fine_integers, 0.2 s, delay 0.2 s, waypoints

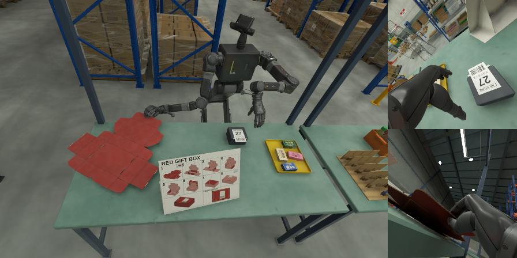R 255 -721 49, 66 -72 -21, 15 -15 98, 0, tips 16 43 122, 20 55 125, 4 55 124, -12 55 122, -28 54 109. L 502 -39 180, 0 0 -100, -100 0 0, 96, tips 15 12 123, 21 -106 124, 4 -106 125, -13 -107 122, -28 -104 102. Base. Camera 1319 -701 1014, -67 21 -71, 21 97 9
25530,-72079,4875,16899,6697,5205,0,1642,4325,12193,2028,5494,12457,381,5513,12420,-1239,5499,12177,-2770,5422,10884,50206,-3881,17952,-22213,22196,27,9600,1503,1196,12310,2111,-10563,12424,396,-10617,12531,-1255,-10692,12153,-2815,-10436,10223,0,0,0

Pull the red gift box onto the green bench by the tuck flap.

29620,-70415,5331,18540,6173,4243,0,1758,7440,10386,1955,3210,11257,463,4430,11830,-1195,5173,12052,-2765,5402,10900,50155,-3891,17976,-22215,22201,8,9600,1501,1195,12310,2111,-10563,12425,395,-10616,12531,-1256,-10692,12153,-2816,-10436,10223,-12,58,2
